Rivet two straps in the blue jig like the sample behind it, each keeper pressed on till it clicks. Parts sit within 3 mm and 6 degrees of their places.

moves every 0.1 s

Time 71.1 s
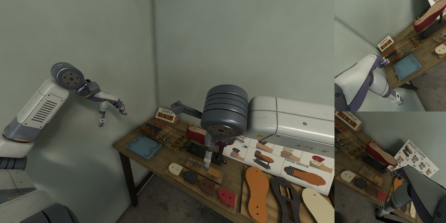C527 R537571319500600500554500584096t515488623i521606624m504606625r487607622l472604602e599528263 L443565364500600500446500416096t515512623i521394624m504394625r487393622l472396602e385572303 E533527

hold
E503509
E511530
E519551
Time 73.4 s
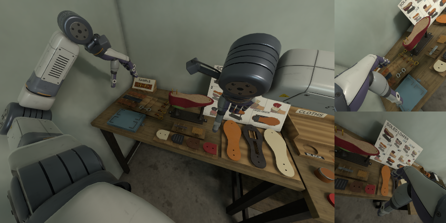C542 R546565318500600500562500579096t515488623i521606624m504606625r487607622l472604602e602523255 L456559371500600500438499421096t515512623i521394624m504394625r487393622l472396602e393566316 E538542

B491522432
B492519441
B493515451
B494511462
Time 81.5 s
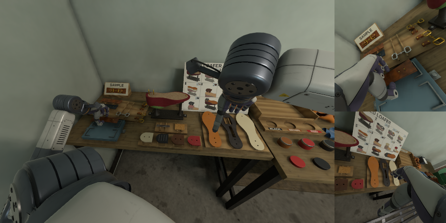C542 R546565318500600500562500579096t515488623i521606624m504606625r487607622l472604602e602522256 L417620369509600499490500400020t517478607i517431608m506455563r490458556l478458551e397609273 E538542

hold
hold
L500500500
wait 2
L501504499500500499500
L501507499500500497500
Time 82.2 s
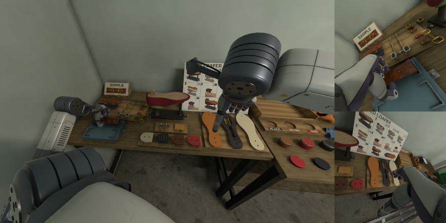C542 R546565318500600500562500579096t515488623i521606624m504606625r487607622l472604602e602522256 L417621368509600499490500400020t517478607i517431608m506455563r490458556l478458551e398610272 E538542

L501508499
L500507500
L500506500
L500505500
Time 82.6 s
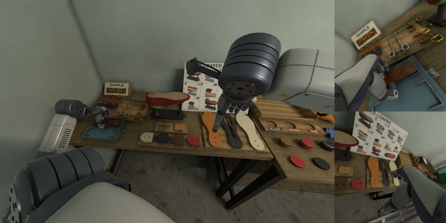C542 R546565318500600500562500579096t515488623i521606624m504606625r487607622l472604602e602522256 L417624368512599499490500400020t517478607i517431608m506455563r490458556l478458551e399612271 E538542

L500505500
L500505500t499494498i501508497r500499500
Lt500498499i501503499
Lt500501500i500499500r500501500
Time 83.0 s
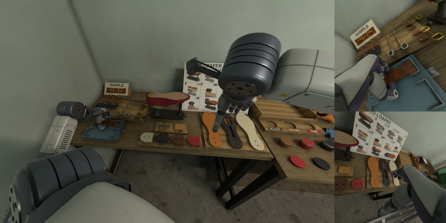C542 R546565318500600500562500579096t515488623i521606624m504606625r487607622l472604602e602522256 L417626368512599499490500400020t517478607i517431608m506455563r490457556l478458551e400612270 E538542

Lt500504500i500497500r500501500
Lt498505500i499495500
Lt499503500i499495500m500501504r500500503l500501501
L500501500t500500499m500501506r500501503l501502505
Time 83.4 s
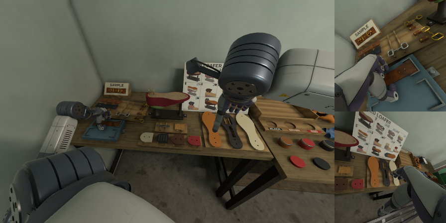C542 R546565318500600500562500579096t515488623i521606624m504606625r487607622l472604602e602522256 L417626368512599499490500400027t516482607i516426608m506455563r490458556l478458551e400612270 E538542

Li500499499m500500506r500501507l500502504
Lm500500506l501502506
Lm500500505r500500503l500500503
Lm500501504r500500502l500499503
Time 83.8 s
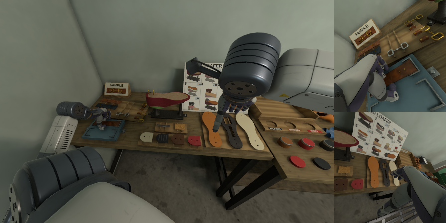C542 R546565318500600500562500579096t515488623i521606624m504606625r487607622l472604602e602522256 L417626368512599499490500400026t516481606i516425607m506456571r490459563l478461557e400612270 E538542

Lm500501503r500500502l500500502
hold
Lm500500501r500500502
L500495500
L500486501l501500501
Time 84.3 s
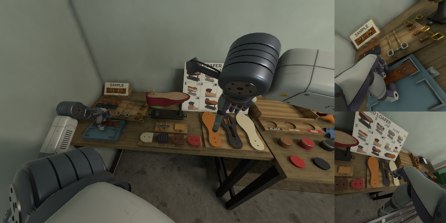C542 R546565318500600500562500579096t515488623i521606624m504606625r487607622l472604602e602522256 L417626368512599499490500400025t516481606i516425607m506457574r490460566l478461559e399612271 E538542

L498481510500501500500t500501500i500499500
L494481525
L490487540500502501500
L489493549500503501500
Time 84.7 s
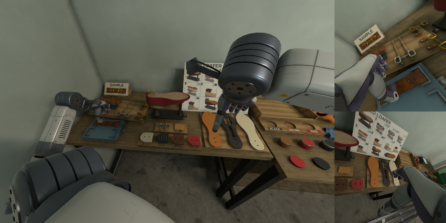C542 R546565318500600500562500579096t515488623i521606624m504606625r487607622l472604602e602522256 L415619377511599498489500401027t516482606i516424607m506457574r490459566l479461560e397607281 E538542

L488498553500503501500
L487500554501503501500
L487500554501503501500
L488500554501503501500
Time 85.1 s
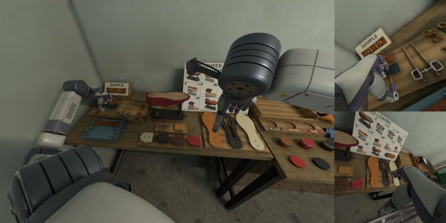C542 R546565318500600500562500578096t515488623i521606624m504606625r487607622l472604602e602522256 L410618399510599498484499401027t516482606i516424607m506457574r490459566l479461560e396597299 E538542

L488501553501503501500
L489501550501502501500
L490502541501501501500
L493505528501501501500
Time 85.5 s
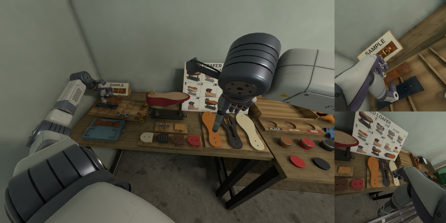C542 R546565318500600500562500578096t515488623i521606624m504606625r487607622l472604602e602522256 L405618419509600497481499402027t516482606i516424607m506457574r490459566l479461560e399584317 E538542

L496507514
L499505506
L500502501501500500500
hold
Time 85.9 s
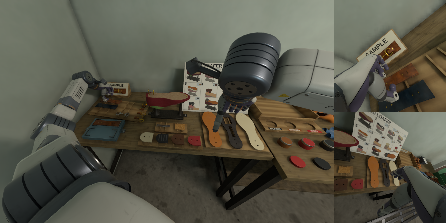C542 R546565318500600500562500579096t515488623i521606624m504606625r487607622l472604602e602522256 L404620423509600498480500402027t516482606i516424607m506457574r490459566l479461560e401583320 E538542

L500500500
L501501501
L500506500
L500512500
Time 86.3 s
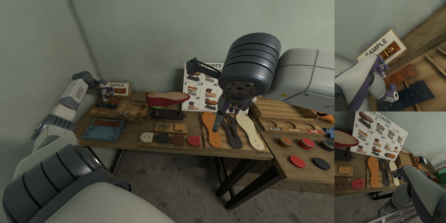C542 R546565318500600500562500579096t515488623i521606624m504606625r487607622l472604602e602522256 L404621423508600498480500402027t516482606i516424607m506457574r490459566l479461560e401583320 E538542

L499514500
L500513500
L500511499
L500510500
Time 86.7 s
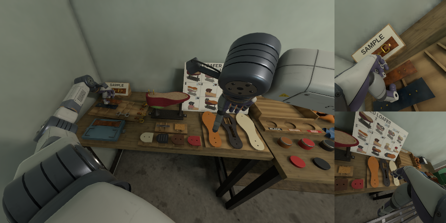C542 R546565318500600500562500578096t515488623i521606624m504606625r487607622l472604602e602522256 L404626423509600498480500402027t516482606i516424607m506457574r490459566l479461560e402585319 E538542

L500506500
hold
hold
Lt500495500i500505500
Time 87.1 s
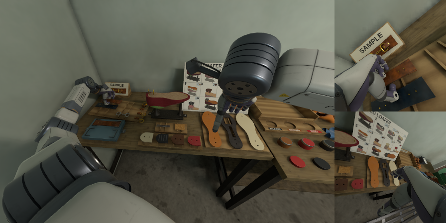C542 R546565318500600500562500578096t515488623i521606624m504606625r487607622l472604602e602522256 L404628423509600498480500402027t516482606i516424607m506457574r490459566l479461560e403586320 E538542

hold
Li501505500
Li501505500
hold
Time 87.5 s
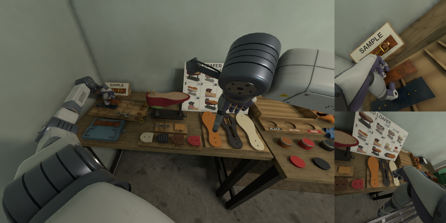C542 R546565318500600500562500579096t515488623i521606624m504606625r487607622l472604602e602522256 L404628423509600498480500402020t516478606i517430608m506457574r490459566l479461560e403586319 E538542

Lt500502500i500501500
Lt500498499i500503498m500500498r500500498l500500498
Lt501494498i501506497m500500497r500500497
Lt500495499i500504499m500500497l501500497
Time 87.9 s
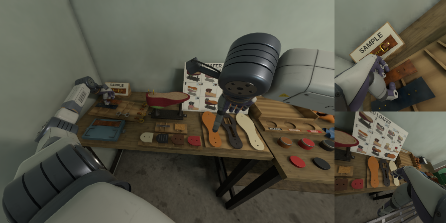C542 R546565318500600500562500579096t515488623i521606624m504606625r487607622l472604602e602522256 L404628423509600498480500402020t517478606i517430607m506457572r490459564l479461558e403586319 E538542

Lt500493498i501508498m500500497r500500497
Lm500500497r500500497l501500498
Lt501492498i502510497m500500497l500500498
Lm500500497r500500497l500500498
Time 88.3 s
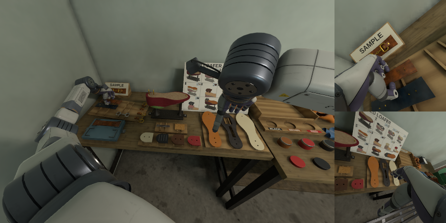C542 R546565318500600500562500579096t515488623i521606624m504606625r487607622l472604602e602522256 L404628423509600498480500402019t517478607i517431608m506456569r490460561l479461555e403586320 E538542

hold
L500496500t500492497m500500497r500499497l500499498
L500488500
L501478494m500500497r500499498l500499498
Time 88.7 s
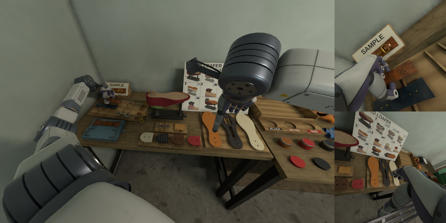C542 R546565318500600500562500579096t515488623i521606624m504606625r487607622l472604602e602522255 L404625422509600498480500402019t517478607i518431608m506456565r490459558l479460553e402585319 E538542

L503471482500499500500
L506475467500498500500
L508486455500498500500i501509496m500499499r500499499l500499499
L508497447500497500500
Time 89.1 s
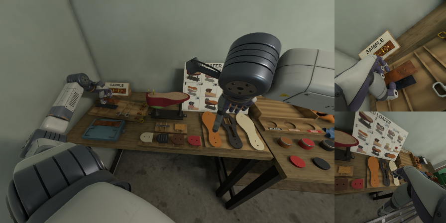C542 R546565318500600500562500579096t515488623i521606624m504606625r487607622l472604602e602523256 L407616408508600499483500402020t517478607i517431608m506456563r490458557l478459552e396590309 E538542

L508500445e492528453
L509500444499497500500r499499499
L509500444499497500500
L510501445
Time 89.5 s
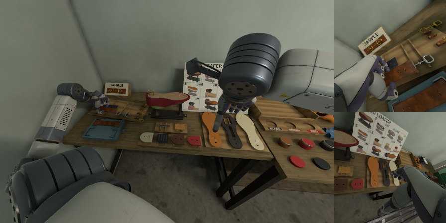C542 R546565318500600500562500579096t515488623i521606624m504606625r487607622l472604602e602523256 L410616385508600500487501401020t517478607i517431608m506455563r490457556l478458551e394601289 E538542

L510501444499498499500
L510501444499498499500
L510501445499498500500
L509502450499498500500
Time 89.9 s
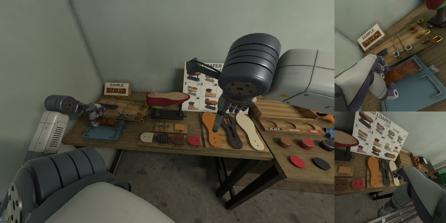C542 R546565318500600500562500579096t515488623i521606624m504606625r487607622l472604602e602523256 L414617362508600500490501400020t517478607i517431608m506455563r490457556l478458551e396609270 E538542

L508504458499498499500
L506509470
L504513484
L501512494499500500500
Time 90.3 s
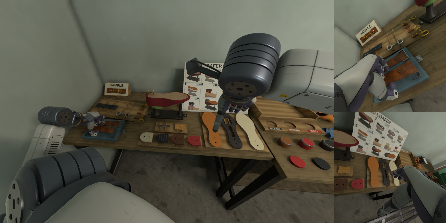C542 R546565318500600500562500578096t515488623i521606624m504606625r487607622l472604602e602523256 L416620352509600499492500400020t517478607i517431608m506455563r490457556l478458551e400612257 E538542

hold
L500502500
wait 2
L500504500500500498500
L499507499500499496500
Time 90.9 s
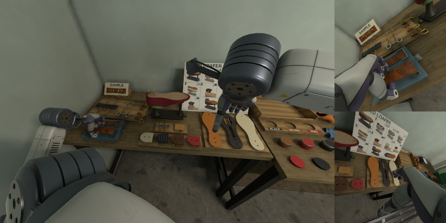C542 R546565318500600500562500579096t515488623i521606624m504606625r487607622l472604602e602523256 L416622351509600499492500400020t517478607i517431608m506455563r490457556l478458551e401613256 E538542

L499508499500499496500
L499506500500500498500
L500506500
L500506500
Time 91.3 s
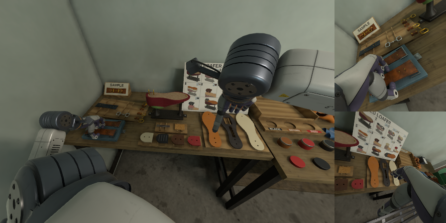C542 R546565318500600500562500579096t515488623i521606624m504606625r487607622l472604602e602523256 L416625351513599499492500400020t517478607i517431608m506455563r490457556l478458551e403614255 E538542

L500506500
L500505500t500494498i501507497
L500503500t500498499i500502499
Lt500501500i500499500
